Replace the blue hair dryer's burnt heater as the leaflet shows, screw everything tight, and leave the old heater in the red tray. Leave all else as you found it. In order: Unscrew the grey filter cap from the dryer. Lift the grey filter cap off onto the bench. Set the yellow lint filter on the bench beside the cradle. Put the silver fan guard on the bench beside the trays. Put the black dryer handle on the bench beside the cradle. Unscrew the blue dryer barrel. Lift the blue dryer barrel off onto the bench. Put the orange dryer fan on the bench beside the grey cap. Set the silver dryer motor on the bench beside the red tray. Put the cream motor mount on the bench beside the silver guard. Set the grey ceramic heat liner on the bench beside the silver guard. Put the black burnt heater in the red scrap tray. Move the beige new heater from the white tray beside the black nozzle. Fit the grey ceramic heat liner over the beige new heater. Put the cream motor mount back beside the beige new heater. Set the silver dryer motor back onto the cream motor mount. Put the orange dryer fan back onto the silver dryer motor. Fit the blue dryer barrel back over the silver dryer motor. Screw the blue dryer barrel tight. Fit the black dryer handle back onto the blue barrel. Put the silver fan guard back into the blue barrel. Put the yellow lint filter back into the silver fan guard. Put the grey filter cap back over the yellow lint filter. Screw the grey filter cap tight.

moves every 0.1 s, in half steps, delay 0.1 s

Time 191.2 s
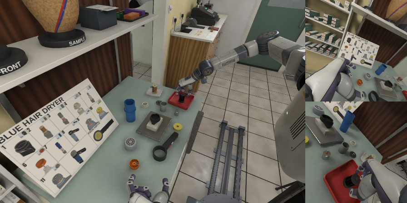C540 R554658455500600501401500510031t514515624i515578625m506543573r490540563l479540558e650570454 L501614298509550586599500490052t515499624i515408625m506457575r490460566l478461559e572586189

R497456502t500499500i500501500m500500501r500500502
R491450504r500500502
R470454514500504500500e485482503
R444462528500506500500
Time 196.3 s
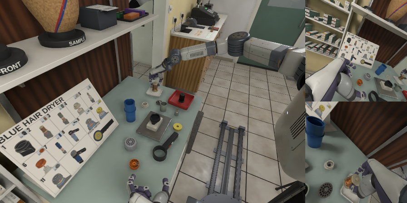C540 R508644462500600500402500521017t515525624i515568625m507545563r490541557l478541551e609570448 L501614298509550586599500490052t515499624i515408625m506457575r490460566l478461559e572585189

R499470384500486500500e502470503
R499472384499486498500e497474500
R500474382499484498500e489480495
R500476382497484500500e487482495
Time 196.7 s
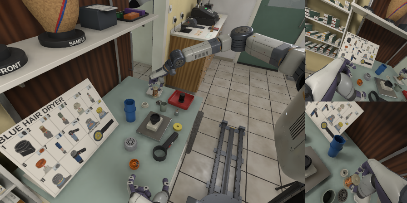C540 R508638440500600500401500512017t515525624i515568625m507545563r490543556l478542551e610564449 L501614298509550586599500490052t515499624i515408625m506457575r490460566l478461559e572586189

R500480382498484501500
R500484382500486500500
R497486382500486500500
R497490385499486498500e463492482
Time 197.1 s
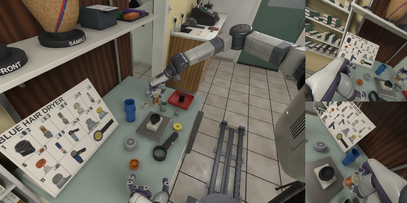C540 R508634417500600500400500501017t515525624i515568625m507545563r490543556l478542551e607562447 L501614298509550586599500490052t515499624i515408625m506457575r490460566l478461559e572585189

R499498398499486498500
R499506420500490500500
R501516453
R501522480498498501500
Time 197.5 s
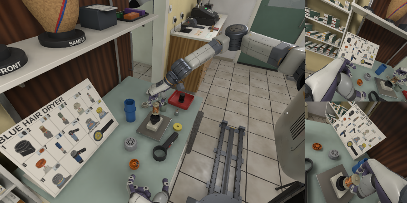C540 R508634399500600500400500494017t515525624i515568625m507545563r490543556l478542551e600561444 L501614298509550586599500490052t515499624i515408625m506457575r490460566l478461559e572586189

hold
R501506502
hold
hold
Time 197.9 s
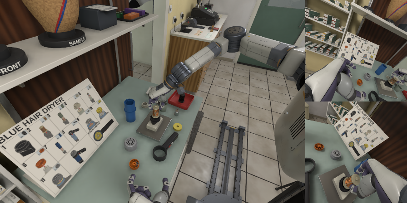C540 R508636398500600499400500493017t515525624i515568625m507545563r490543556l478542551e599563443 L501614298509550586599500490052t515499624i515408625m506457575r490460566l478461559e572586189

R500500500
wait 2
R498502501
R498502501
R500506503503500500500
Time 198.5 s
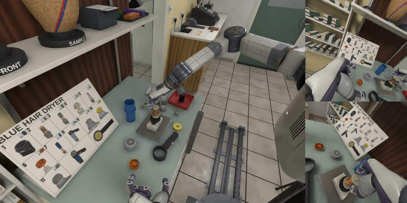C540 R508637398500600499400500493017t515525624i515568625m507545563r490543556l478542551e599563443 L501614298509550586599500490052t515499624i515408625m506457575r490460566l478461559e572586189

R500508503
R500510500
R500510500
R500512500
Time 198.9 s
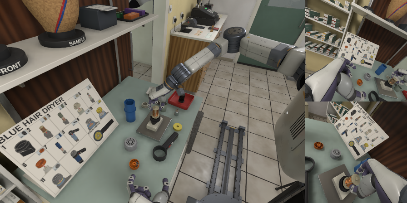C540 R508638398499600501400499493017t515525624i515568625m507545563r490543556l478542551e599564443 L501614298509550586599500490052t515499624i515408625m506457575r490460566l478461559e572586189

R500512500
R500512500
R500512500
R500512500
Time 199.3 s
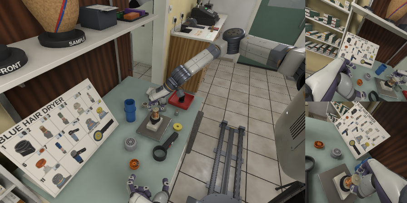C540 R508640398499600501400499493017t515525624i515568625m507545563r490543556l478542551e599566443 L501614298509550586599500490052t515499624i515408625m506457575r490460566l478461559e572586189

R500510500
R500506500
hold
hold
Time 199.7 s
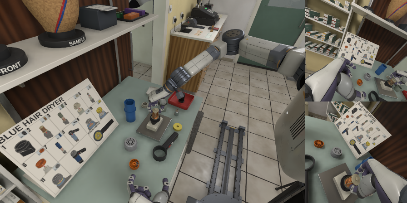C540 R508642398499600501400499493017t515525624i515568625m507545563r490543556l478542551e599567443 L501614298509550586599500490052t515499624i515408625m506457575r490460566l478461559e572586189

Rt500508498i501491498
Rt501500500i500499500
Rt500498500i500502500
Rt500496500i500504500
Rt500492500i500509500m500499503r500499502l500499501
R500500500t500492500i500509500m500499506r500500504l501497503
Rt500495500i500505500r500499503l501498505
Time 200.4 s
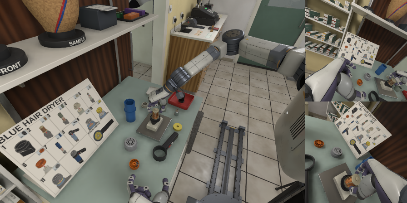C540 R508642398499600501400499493026t515518624i515575626m507544565r490542557l478541551e599567443 L501614298509550586599500490052t515499624i515408625m506457575r490460566l478461559e572586189

Rt500499500m500500506r500498506
Rm500500505l500500502
Rm500500505r500500503l500500502
R500488500r500500502
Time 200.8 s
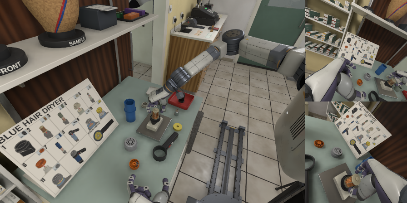C540 R508642398499600501400499493030t515516624i515578626m507544572r490540563l479539556e599567443 L501614298509550586599500490052t515499624i515408625m506457575r490460566l478461559e572586189

R500470500r500500502l500500502e501478502
R501454504t500496500i500504500e506468505
R505446511500498500500r500500502l500500502
R513458532500494500500t500496500
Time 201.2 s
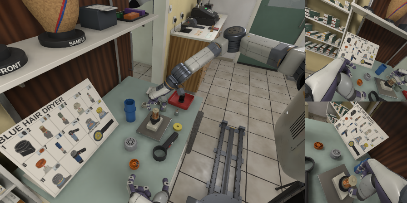C540 R508636399499600501400499493033t515514624i515580626m507544574r490540565l478539558e599563443 L501614298509550586599500490052t515499624i515408625m506457575r490460566l478461559e572586189

R522480563499490498500
R532512587499488498500l501500501
R537532601499486498500e562506525
R540548602500486500500e556514524
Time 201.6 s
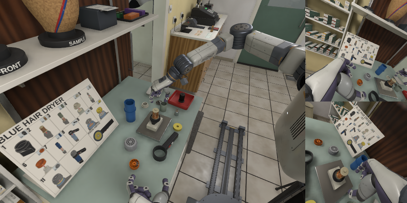C540 R513634411500600500401500487036t515511624i515582626m507544574r490541566l479539560e607561447 L501614298509550586599500490052t515499624i515408625m506457575r490460566l478461559e572586189

R538556598500486500500
R534562586500488500500
R526560572502488499500
R517552549502492499500
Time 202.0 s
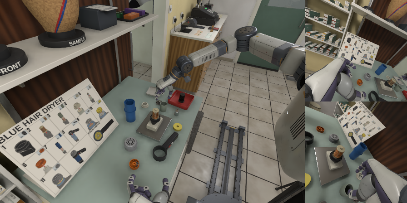C540 R520644429500600500402500478037t515511624i515582626m507544574r490541566l479539560e617565451 L501614298509550586599500490052t515499624i515408625m506457575r490460566l478461559e572586189

R508542526
R502526506
R499512498
R499502498500500500500
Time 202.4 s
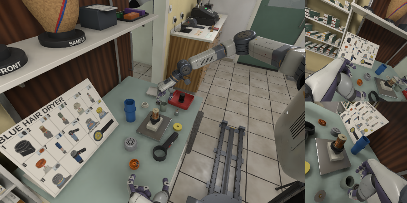C540 R521652433501600500403501475037t515511624i515582626m507544574r490541566l479539560e618570451 L501614298509550586599500490052t515499624i515408625m506457575r490460566l478461559e572586189

R500500500
hold
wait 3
R502512499
R503526498
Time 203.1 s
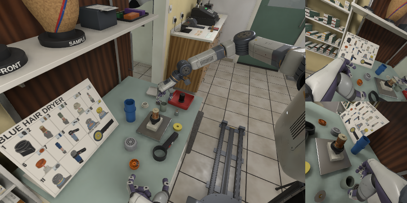C540 R521652433501600500403501475037t515511624i515582626m507544574r490541566l479539560e618570451 L501614298509550586599500490052t515499624i515408625m506457575r490460566l478461559e572586189

R503540498498500501500
R500542500e489516495
R500534500
R500524500
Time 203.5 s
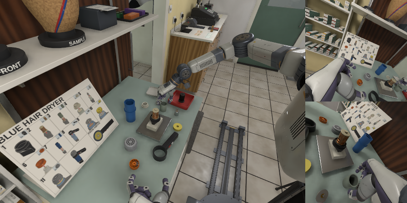C540 R522658433500600500403500476037t515511624i515582626m507544574r490541566l479539560e617573450 L501614298509550586599500490052t515499624i515408625m506457575r490460566l478461559e572586189

hold
hold
hold
R500500500t500512500i500488500
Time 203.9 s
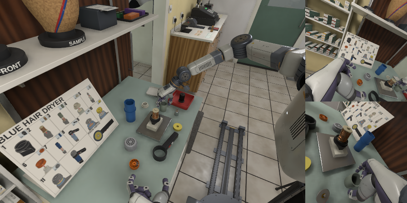C540 R522661433500600500403500476037t515511624i515582626m507544574r490541566l479539560e616574450 L501614298509550586599500490052t515499624i515408625m506457575r490460566l478461559e572586189

hold
Rt500512500i500488500
Ri500496500
Rt501511497i502484496m500500499r500500498l500500499
Rt503526492i505470490m500500497r500500497l500500497
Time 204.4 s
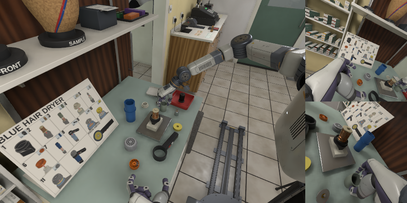C540 R522661433500600500403500475023t515521625i514573626m507544574r490541566l479539560e616574450 L501614298509550586599500490052t515499624i515408625m506457575r490460566l478461559e572586189

Rt504537486i507461483
Ri506463484m500500497r500500497l501500497
Rt504539485i506462483m500500497r500500497l501501497
Rm500500497
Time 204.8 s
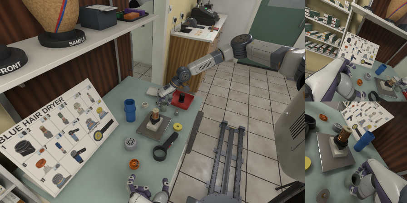C540 R522661433500600500403500475021t515521624i515570625m507544571r490541563l479539557e616574450 L501614298509550586599500490052t515499624i515408625m506457575r490460566l478461559e572586189

Rm500500497r500500497l500500498
Rm500500497r500500497l500500498
hold
R500496500m500500497r500501497l500501498
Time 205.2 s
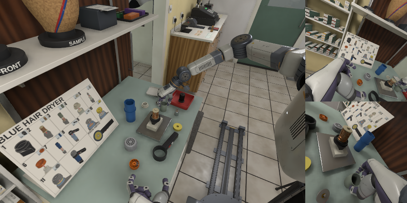C540 R522661433500600500403500475021t515522624i514570625m507544567r490540560l479540554e616574450 L501614298509550586599500490052t515499624i515408625m506457575r490460566l478461559e572586189

R499482498
R497462495
R492438481m500501498r499501499l500501499
R486420466
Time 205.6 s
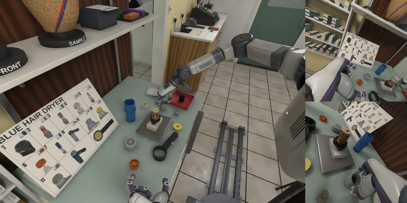C540 R521658433500600500403500475021t515522624i514570625m507544565r491541557l479541552e617573450 L501614298509550586599500490052t515499624i515408625m506457575r490460566l478461559e572586189

R481410449e491450501
R477408440r500501499
R475410434
R473412431
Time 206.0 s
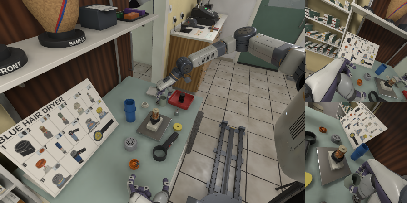C540 R518642424500600500403500476021t515522624i514570625m507545563r490542556l478541551e616564450 L501614298509550586599500490052t515499624i515408625m506457575r490460566l478461559e572586189

R472418429
R469422424
R469436421e453464479
R470452423e451466476
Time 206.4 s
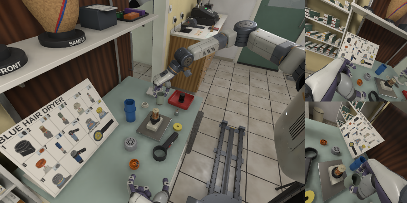C540 R513626411500600500403500476021t515522624i514570625m507545563r490543556l478541551e610557448 L501614298509550586599500490052t515499624i515408625m506457575r490460566l478461559e572586189

R477486440
R485518462
R493532483
R498530494
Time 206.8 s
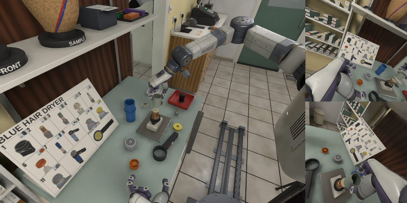C540 R508621399500600500403500476021t515522624i514570625m507545563r490543556l478541551e602553444 L501614298509550586599500490052t515499624i515408625m506457575r490460566l478461559e572586189

R500518500
hold
hold
hold
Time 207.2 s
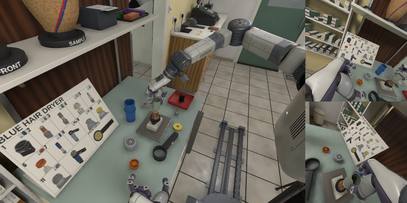C540 R508625398500600500403500476021t515522624i514570625m507545563r490543556l478541551e601555444 L501614298509550586599500490052t515499624i515408625m506457575r490460566l478461559e572586189

hold
hold
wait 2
R501502502
R500506503
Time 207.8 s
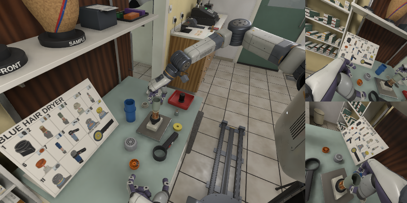C540 R508625398500600500403500475021t515522624i514570625m507545563r490543556l478541551e601555444 L501614298509550586599500490052t515499624i515408625m506457575r490460566l478461559e572586189

R500510503
R500510500
R500510500
R500512500
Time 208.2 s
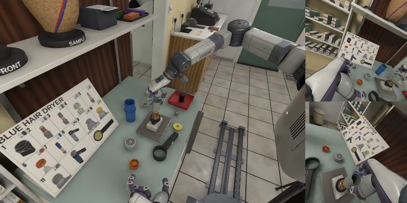C540 R508627398500600500403500475021t515522624i514570625m507545563r490543556l478541551e601556444 L501614298509550586599500490052t515499624i515408625m506457575r490460566l478461559e572586189

R500512500
R500512500
R500512500
R500514500
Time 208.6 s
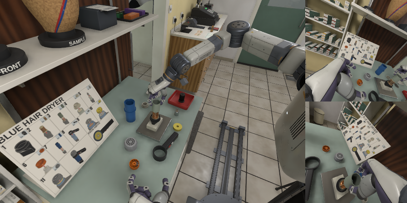C540 R508629398500600500403500475021t515522624i514570625m507545563r490543556l478541551e601557444 L501614298509550586599500490052t515499624i515408625m506457575r490460566l478461559e572586189

R500514500
R500512500
R500512500
R500512500
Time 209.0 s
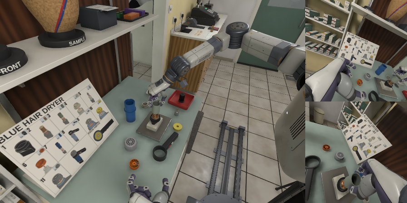C540 R508632398500600500403500476021t515522624i514570625m507545563r490543556l478541551e600559444 L501614298509550586599500490052t515499624i515408625m506457575r490460566l478461559e572586189

R500512500
R500512500
R500512500
R500514500
